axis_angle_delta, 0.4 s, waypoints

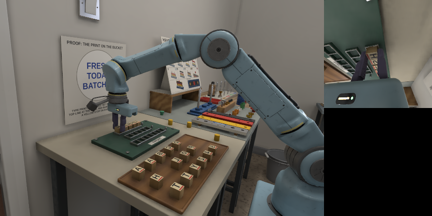R 645 176 40, 0 0 -100, 100 -1 0, 23. Camera 170 663 291, 50 -83 -25, -84 -53 8

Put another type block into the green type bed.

position: 0.0 0.0 -0.3; rotation: 0.77 -0.61 -0.20 0.1; gripper: 2.0
